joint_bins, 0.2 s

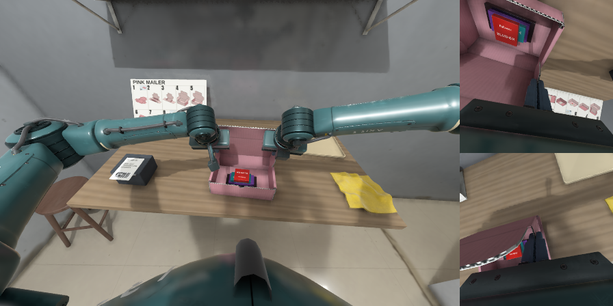R joints 111 31 -116 112 -115 67 94, 516 -108 177, 56 -3 -83, -8 -100 -2, 2. L joints 83 34 -84 112 52 -86 81, 518 100 170, 56 0 -83, -6 100 -4, 2. Torso joints 379. Base. Head 6 41. Camera 112 8 515, 75 7 -66, 10 -100 0

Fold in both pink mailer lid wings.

115 125 111 165 46 152 192 0 111 137 107 165 55 127 165 0 128 128 128 128 128 128
